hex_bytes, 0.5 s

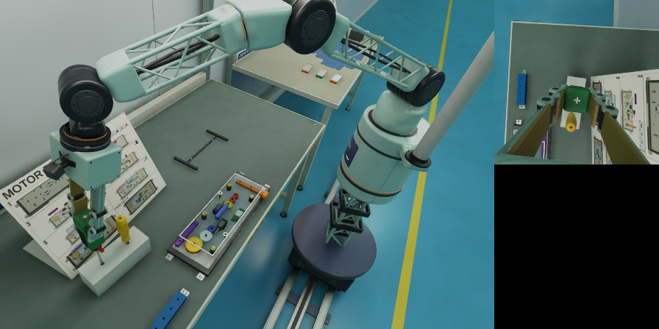R -299 654 433, -13 97 -18, -82 0 57, 41. Base. Camera 1705, 9 68 73, 99 -13 0

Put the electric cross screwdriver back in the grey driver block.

77E800A51800800800D3E800800800
